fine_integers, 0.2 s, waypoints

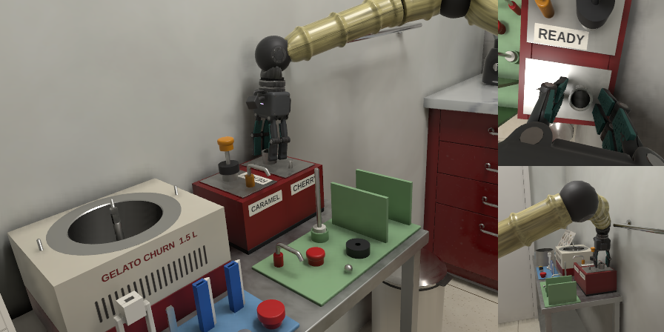R 803 62 160, 3 15 -99, 98 -22 0, 56. Camera 117 805 496, 67 -65 -34, -72 -69 -10
80297,6175,15982,-23761,-18959,-1827,5558

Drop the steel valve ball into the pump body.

79417,6584,20058,-23728,-18917,-1939,5486
